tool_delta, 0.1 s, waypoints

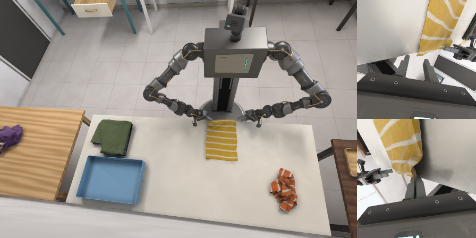R 74 1444 665, 74 67 -7, -66 74 7, 3. L 304 1439 654, -74 67 8, -67 -74 8, 37. Base. Camera 2270, -11 90 43, 99 12 0

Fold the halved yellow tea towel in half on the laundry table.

R504500500500501500501 L499500503499501499500 B500500500
